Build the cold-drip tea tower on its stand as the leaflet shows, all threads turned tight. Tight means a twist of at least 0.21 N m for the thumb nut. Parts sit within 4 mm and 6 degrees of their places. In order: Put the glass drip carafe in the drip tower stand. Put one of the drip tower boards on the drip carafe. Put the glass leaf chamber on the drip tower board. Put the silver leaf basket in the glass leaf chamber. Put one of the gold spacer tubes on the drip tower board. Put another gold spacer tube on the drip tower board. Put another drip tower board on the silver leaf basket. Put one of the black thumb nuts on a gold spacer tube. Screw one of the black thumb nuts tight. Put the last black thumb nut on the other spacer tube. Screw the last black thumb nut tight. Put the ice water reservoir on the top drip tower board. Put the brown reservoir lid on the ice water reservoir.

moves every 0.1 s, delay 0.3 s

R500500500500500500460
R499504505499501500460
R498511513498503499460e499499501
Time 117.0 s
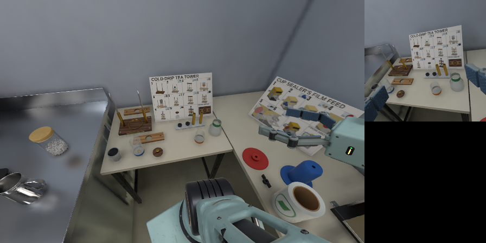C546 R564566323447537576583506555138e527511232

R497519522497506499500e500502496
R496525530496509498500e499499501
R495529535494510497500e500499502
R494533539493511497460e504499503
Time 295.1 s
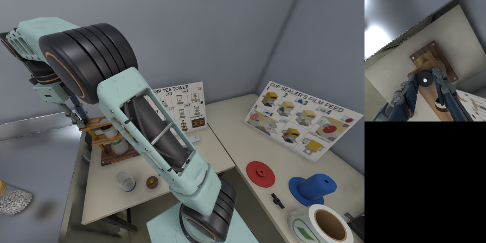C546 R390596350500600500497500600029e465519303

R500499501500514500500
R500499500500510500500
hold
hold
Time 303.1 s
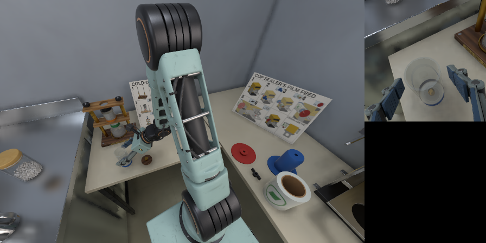C546 R422642339424565493490500600086e491514319

hold
hold
hold
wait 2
R500494500
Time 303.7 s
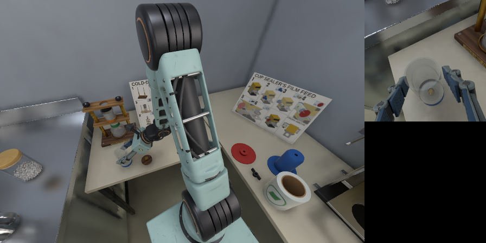C546 R422642339424565493490500600062e491514318

R500485500500502500500
R498474504500504500500
R496464512500506500500
R493459519500508500500
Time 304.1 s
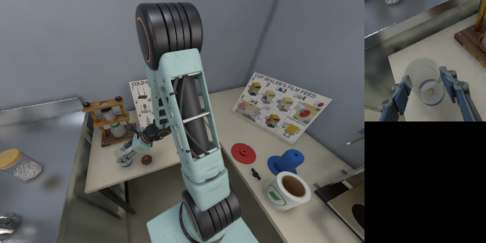C546 R422642339424565493491500600057e491513318

R491457523500510500500
R490458525500510500500
R491458525500510500500
R491457526501511501500
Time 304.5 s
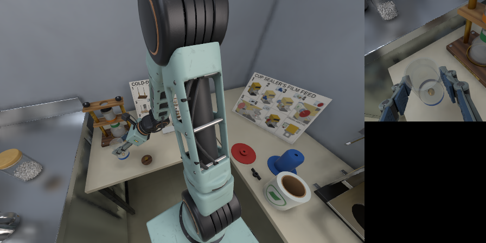C546 R421627343424565499500500600057e497506305

R491457526501511501500
R490457526500510501500
R491458526500510500500
R491458525500511500500
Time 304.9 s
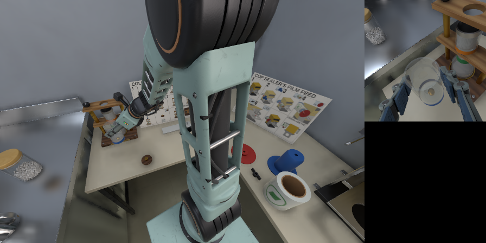C546 R416609354425565511515500599057e503502292

R490457525500511501500
R490457527501511501500
R488460528501511501500
R482469529500512501500
